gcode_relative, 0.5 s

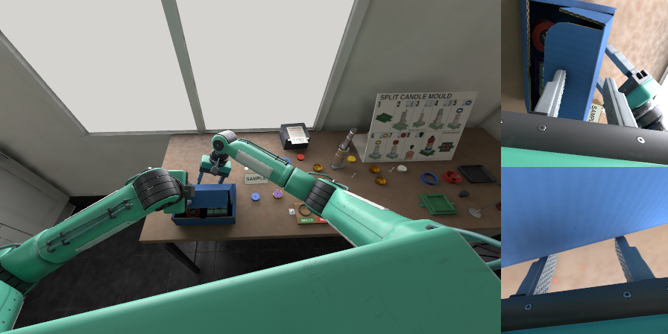R 583 60 42, -18 43 -88, 17 90 41, 69. L 478 114 167, 46 -9 -88, 87 -17 47, 44. Base. Head -12 52. Camera 129 -15 708, 60 -13 -79, -21 -98 0

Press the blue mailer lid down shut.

T2 G91 G1 X-0.3 Y-4.7 Z-34.7 A0.0 B0.0 C0.0 S43.7
